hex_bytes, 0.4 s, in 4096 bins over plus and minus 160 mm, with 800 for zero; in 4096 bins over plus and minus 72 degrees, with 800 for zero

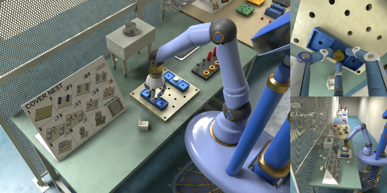R 49 1085 927, -2 100 0, 75 1 -66, 34, tips 0 -25 146, 22 13 146, -22 12 147. Base. Camera 1146, 0 76 65, 100 0 0

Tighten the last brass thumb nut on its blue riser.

8008017FB7FE7F77F6CC580083A7FE7CE7DA7FF8437E57FF800800800
